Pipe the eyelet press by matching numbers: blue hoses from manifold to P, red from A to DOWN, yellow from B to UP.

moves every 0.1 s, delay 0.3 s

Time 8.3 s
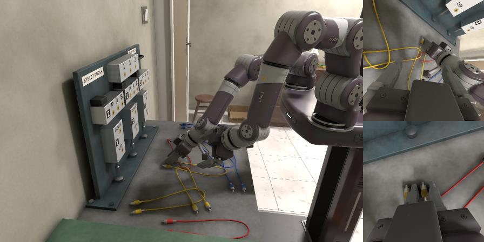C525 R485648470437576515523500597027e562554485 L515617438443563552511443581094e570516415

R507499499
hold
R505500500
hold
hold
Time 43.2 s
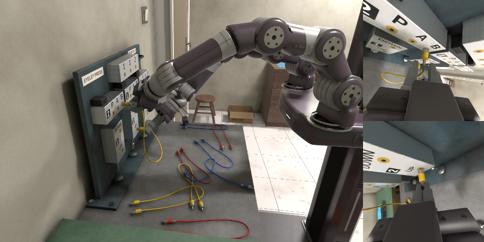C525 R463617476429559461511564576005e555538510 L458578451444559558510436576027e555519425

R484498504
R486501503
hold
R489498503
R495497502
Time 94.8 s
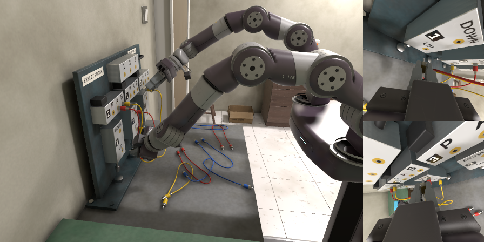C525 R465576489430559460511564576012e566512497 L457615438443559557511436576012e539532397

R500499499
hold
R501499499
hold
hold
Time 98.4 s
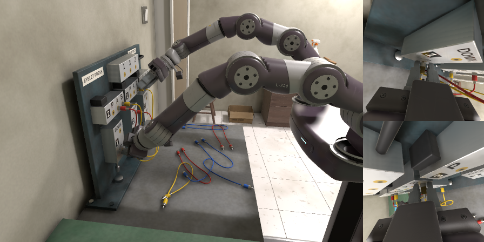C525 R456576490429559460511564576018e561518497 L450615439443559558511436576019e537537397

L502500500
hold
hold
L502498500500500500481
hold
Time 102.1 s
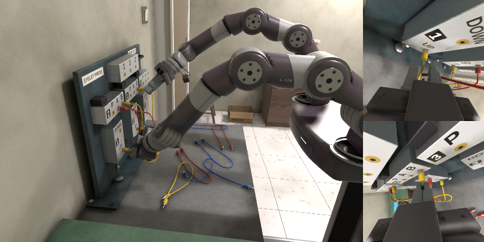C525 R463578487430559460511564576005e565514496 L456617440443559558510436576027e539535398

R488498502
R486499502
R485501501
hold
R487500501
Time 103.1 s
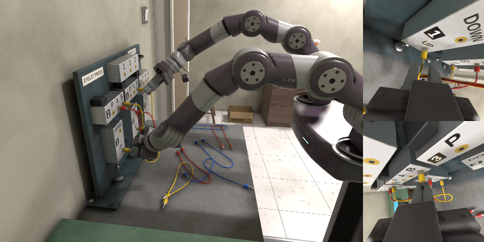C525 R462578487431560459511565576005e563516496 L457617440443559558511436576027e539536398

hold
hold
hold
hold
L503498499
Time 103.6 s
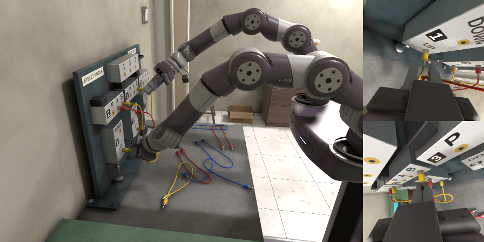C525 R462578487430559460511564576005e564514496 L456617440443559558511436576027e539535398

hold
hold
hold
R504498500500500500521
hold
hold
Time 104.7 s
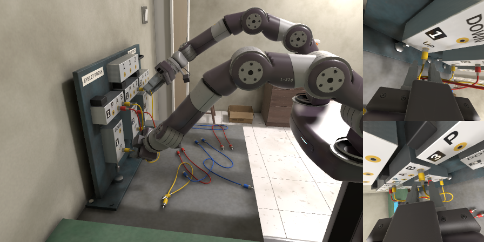C525 R463578487430559460511564576026e565514496 L457617440443559558511436576027e539535398

R549487505504506497500 L543486483
R549501502507513494500e538474483 L548491483e515472490
R544520499511520490500e530483477 L546499483e512479491
R532539498514526488500 L529509485e505495492
R522551499516529487500e499499484 L510516487e498509492
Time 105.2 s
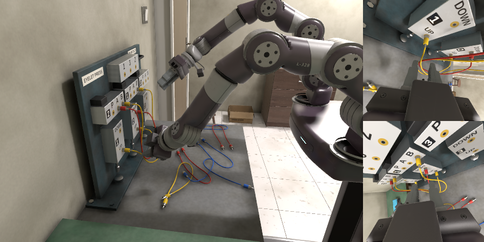C525 R480573490429562468518561577026e576503494 L471612433443559558511436576027e545525395

R515555500516530486500 L500513491
R519563500517532483500
R519559498517531485500 L502500499
R517554498517529487500
R516556497515525488500 L501499500
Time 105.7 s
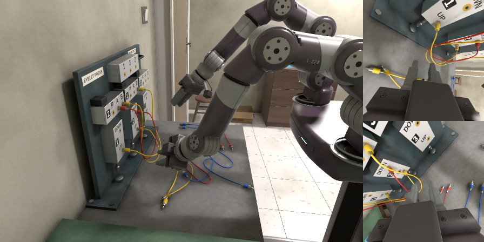C525 R493596490441579518565533568026e580502482 L480617427444559558511436576027e547522391

R514556496512521490500
R512546495508514494500
R508533496504506498500
R505518497
hold
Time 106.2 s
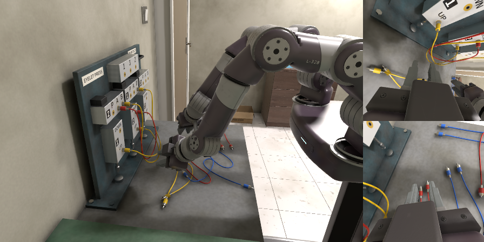C525 R501626488477578558593501535026e561528466 L480617427444559558511436576027e547522391

hold
hold
hold
hold
R500499501
L500499501
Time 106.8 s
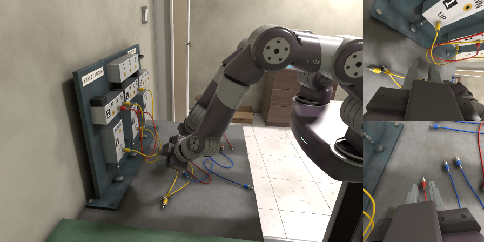C525 R502633487479577561594500533026e558537463 L481617427444559558511436576027e547522391

R500499501
R500499501
hold
hold
R500515507500504500500
R499530513500507500500
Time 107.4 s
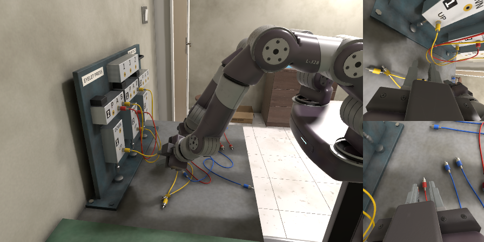C525 R502633488479577561594500533026e558537464 L480617427444559558511436576027e547522391

R499533514500505500500 L500500501500499500500
R499528510
R500520506
R501512502 L502498500
R501505500
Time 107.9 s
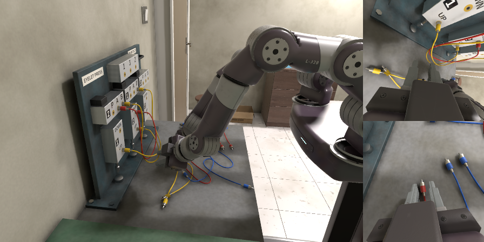C525 R501644492484577562596499526026e555546465 L480617427443559557510436576027e547522391

hold
hold
hold
R501503500499500500473
hold
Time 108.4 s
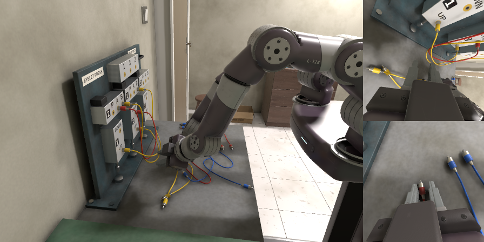C525 R501648493483576562596500527026e554551466 L480616427443559557511436576027e547522391

R501503500
hold
R501501500 L501498499
R501489500 L504493489
R500473499499499500500 L509486476
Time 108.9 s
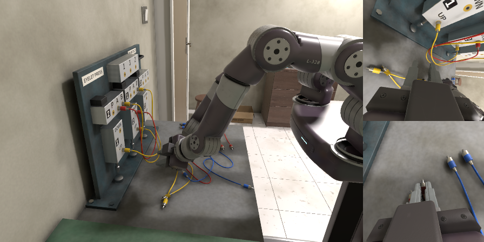C525 R501648493483576562596500527012e554551466 L480617427443559557511436576027e547522391

R501454493498496501500 L514478464
R502443486497494502500 L517474455
R503441480497491503500 L517472452
R502442477497489503500 L516474453
R501443475496487503500 L513479462
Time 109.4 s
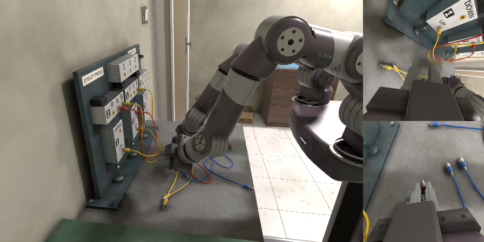C525 R500635491479578559595502531012e556541466 L484610415443559557510436576027e550517385

R500442476496486504500 L509485473
R500441478496485506500 L505491487
R500440480497483507500
R500439482498482508500
R499438484499482508500
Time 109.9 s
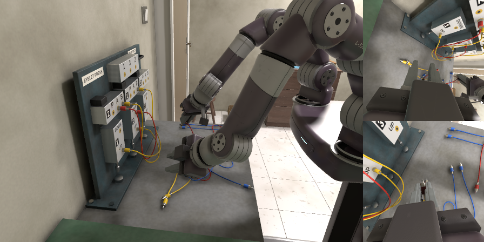C525 R501604478461579547585511551012e571515465 L491599395443559557511436576027e559508372

R499437485500482509500
R498436485501482511500
R499436486502482512500
R499436488503483512500e532479510 Le501500500
R499436489504485512500
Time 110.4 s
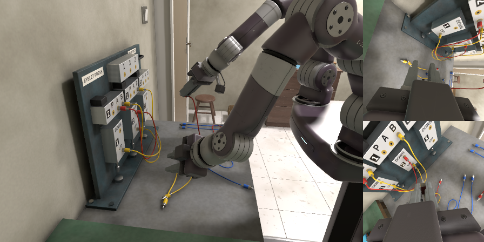C525 R500572469436572529561524576012e592497470 L491599395443559557511436576027e560507372

R499436489504486512500
R500437490504487511500 L502500500
R500437492504489511500
R500437495504490510500
R500438497504492509500
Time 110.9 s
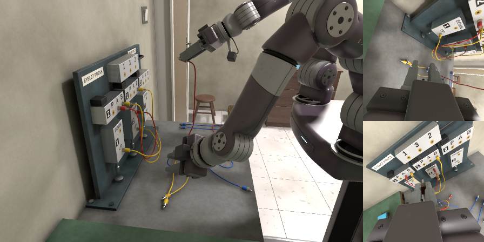C525 R500538463417554511531528591012e609487476 L491599395443559557511436576027e560507372

R500450499503496506500
R500465500501498503500
R501481500
hold
hold
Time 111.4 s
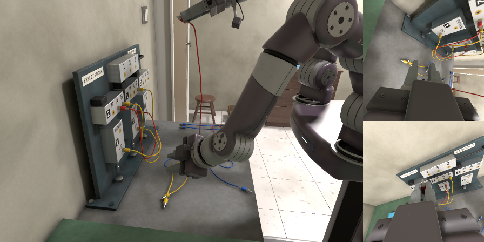C525 R499509460409541502514526596012e618482479 L491599395443559557511436576027e560507372

hold
hold
hold
R502500501
hold
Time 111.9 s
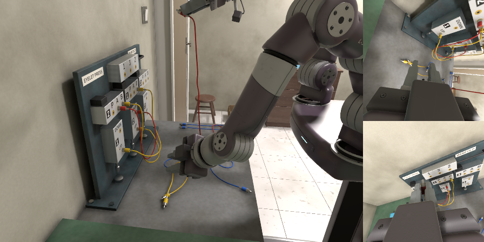C525 R499506460409541501513526596012e618481479 L491599395443559557510436576027e560507372

hold
hold
hold
hold
hold
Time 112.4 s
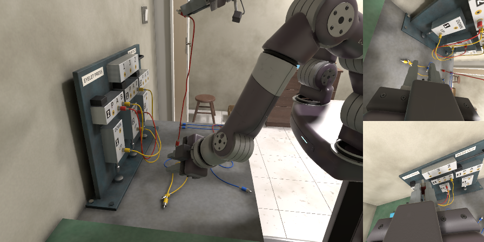C525 R500506460409541502513526596012e619481479 L491599395443559557510436576027e560507372

hold
hold
hold
hold
hold
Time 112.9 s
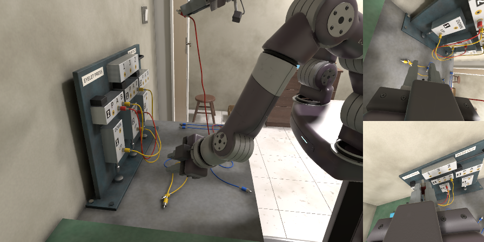C525 R500506460409541502513526596012e619481479 L491599395443559557510436576027e560507372

hold
hold
hold
hold
hold
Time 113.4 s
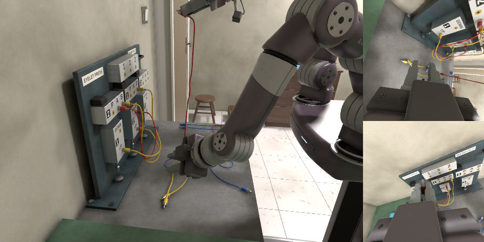C525 R500506460409541502513526596012e619481479 L491599395443559557510436576027e560507372

hold
hold
hold
hold
hold
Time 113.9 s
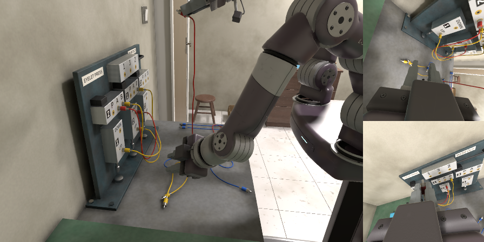C525 R500506460409541502513526596012e619481479 L491599395443559557510436576027e560507372

hold
hold
hold
hold
hold
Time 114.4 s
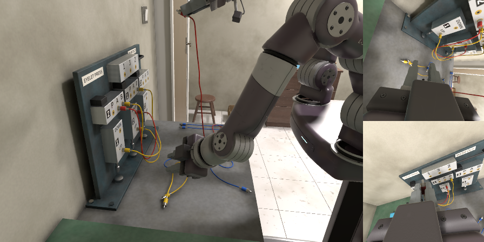C525 R500506460409541502513526596012e619481479 L491599395443559557510436576027e560507372

hold
hold
hold
hold
hold
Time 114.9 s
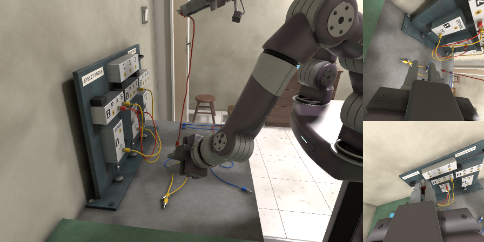C525 R500506460409541502513526596012e619481479 L491599395443559557510436576027e560507372

hold
hold
hold
hold
hold
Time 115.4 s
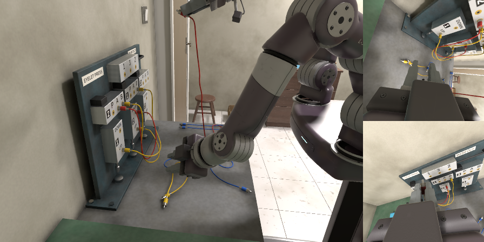C525 R500506460409541502513526596012e619481479 L491599395443559557510436576027e560507372

hold
hold
hold
hold
hold
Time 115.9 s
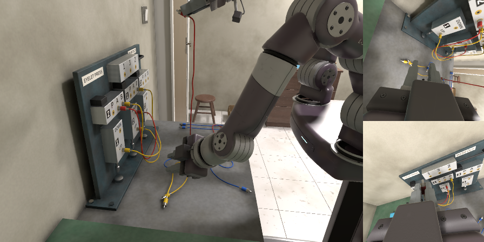C525 R500506460409541502513526596012e619481479 L491599395443559557510436576027e560507372

hold
hold
hold
hold
hold
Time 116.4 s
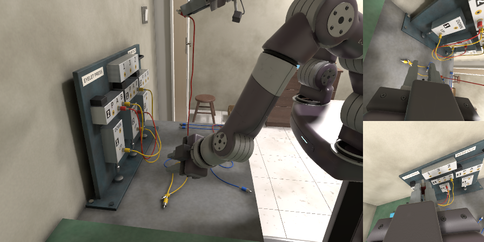C525 R500506460409541502513526596012e619481479 L491599395443559557510436576027e560507372

hold
hold
hold
hold
hold
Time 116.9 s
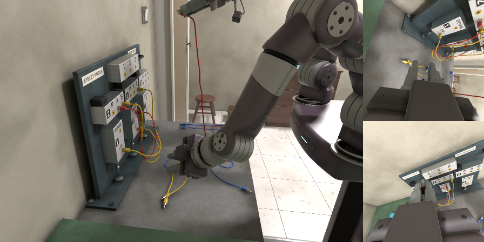C525 R500506460409541502513526596012e619481479 L491599395443559557510436576027e560507372

hold
hold
hold
hold
hold
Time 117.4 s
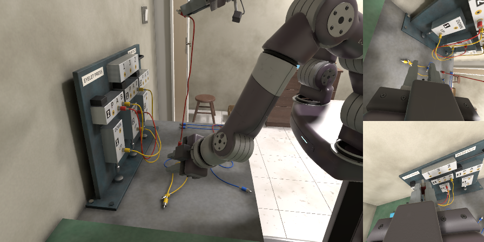C525 R500506460409541502513526596012e619481479 L491599395443559557510436576027e560507372

hold
hold
hold
hold
hold
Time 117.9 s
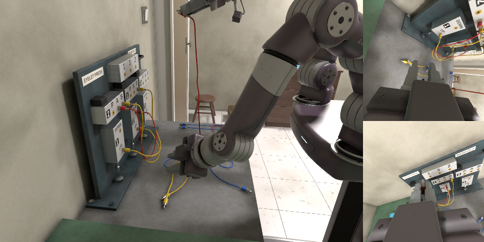C525 R500506460409541502513526596012e619481479 L491599395443559557510436576027e560507372

hold
hold
R502499499
R503500493500500499500
R504501485499500498500
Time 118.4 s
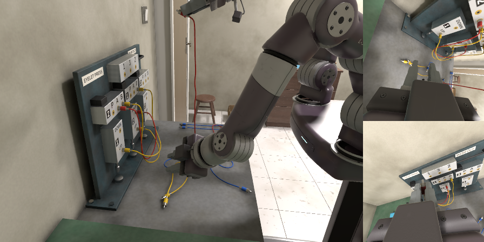C525 R500506460409541502513526596012e619481479 L491599395443559557510436576027e560507372

R506502476499499497500
R508503470498498496500
R508503468498498495500
R508503468498498495500
R508504468498497494500
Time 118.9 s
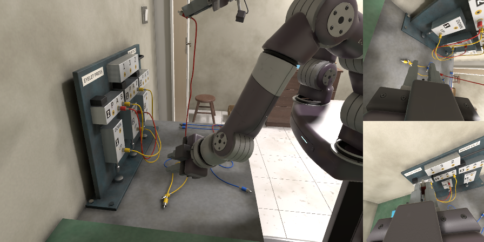C525 R501507452410544501514526596012e618481478 L491599395443559557510436576027e560507372

R508506469498497494500
R509508469498498493500
R509509469498498493500
R508514470499498493500
R508520471499498493500
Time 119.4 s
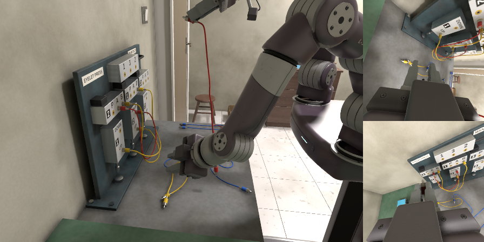C525 R505510435416554496513528595012e613482474 L491599395443559557510436576027e560507372

R508525472500497493500
R508530473500497494500
R508534476500498494500
R507535478500499495500
R506529482500499497500
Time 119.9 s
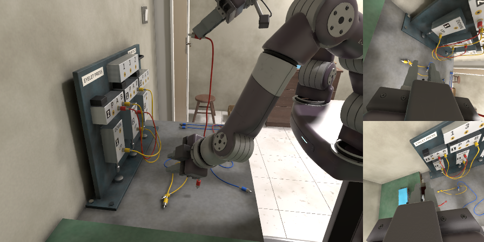C525 R509519420423563493513527595012e607483467 L491599395443559557510436576027e560507372

R505521489
R508514501500499500500
R513511513
R519512523501499499500
R524516529501498499500
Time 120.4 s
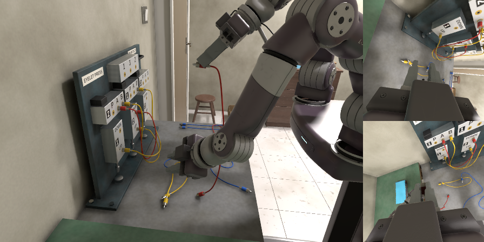C525 R511535409428569492514526596012e603487461 L491599395443559557510436576027e560507372

R530522536501497498500e524490525 Le501500500
R534526541501497497500 L503500501500500499500
R533528544500497496500 L514503504499500495500
R530531544498497495500 L528509507496500489500
R524534545496498495500 L542514511491500480500
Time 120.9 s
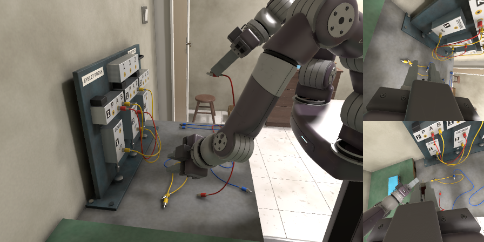C525 R521544421428569490510525596012e613483470 L491599395443559557510436576027e560507372

R517536545494499496500 L553518512486499474500
R507538543493500498500 L557519510480497475500
R499540539492501498500e486505497 L557518508475496478500
R491541537491502499500e471509496 L554517508473495486500
R485541538490503501500 L551516507473495494500
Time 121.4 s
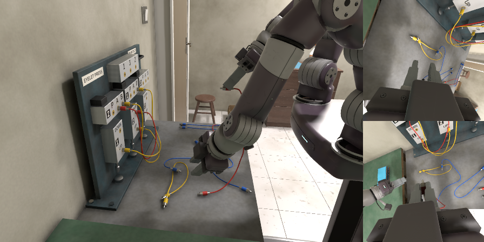C525 R535561445434573482507530595012e625482481 L507605399461578549494445583027e564501377

R479541539491504503500e442514508 L544513506478496499500
R478540538492505503500e437518516 L535509505484498502500
R481533531495504502500 L532509505488499504500
R487524522498502502500 L533510506491499505500
R494512512500501501500 L532508506495499504500
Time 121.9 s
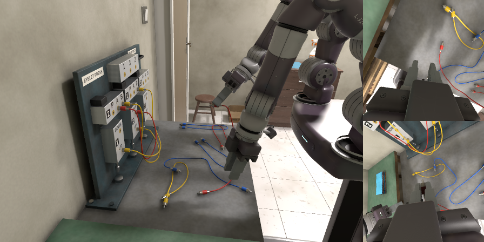C525 R528586467433569471510547588012e606487481 L536614403476597504476490597027e573494394

L527507506498500502500
L516504503
L506502501
hold
hold
